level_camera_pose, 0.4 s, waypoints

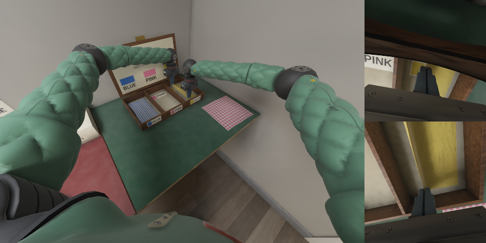R 47 563 744, 0 100 0, 80 0 60, 2. L -80 562 911, 0 100 0, 79 0 61, 2. Base. Head 13 48. Camera 1439, 0 75 66, 100 0 0
R512641436500600500580500560002 L480641478500600500579500561002 B500500500 E500500

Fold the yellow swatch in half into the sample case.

R510643434500600499580500560018 L478643476500600500579500562018 E497499
